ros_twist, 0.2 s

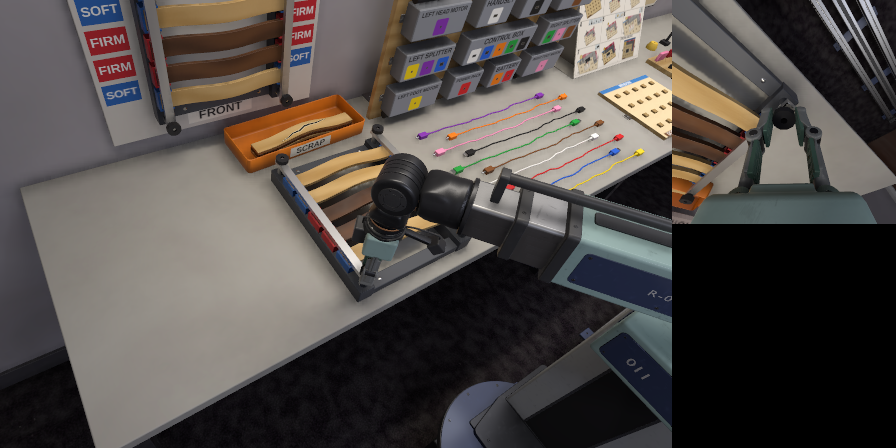R 353 -443 845, 0 0 -100, 68 73 0, 28. Base. Camera 726 -148 1517, -43 -47 -77, -84 53 14

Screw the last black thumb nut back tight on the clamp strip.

twist: {linear: {x: 0.000, y: 0.002, z: -0.001}, angular: {x: 0.00, y: 0.00, z: 0.65}}
gripper: {position: 0.038}
cmd_vel: {linear: {x: 0.000, y: 0.000}, angular: {z: 0.00}}
